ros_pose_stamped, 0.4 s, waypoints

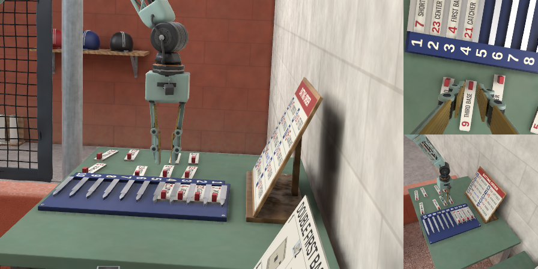R 788 -228 67, 0 0 -100, -100 -2 0, 30. Camera 1005 -2039 489, -6 98 -19, 100 7 4
pose: {position: {x: 0.7884, y: -0.2283, z: 0.0670}, orientation: {x: 0.716, y: -0.698, z: 0.001, w: 0.002}}
gripper: {position: 0.0300}

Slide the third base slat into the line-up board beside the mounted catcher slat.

pose: {position: {x: 0.7885, y: -0.2283, z: 0.0651}, orientation: {x: 0.716, y: -0.698, z: 0.001, w: 0.001}}
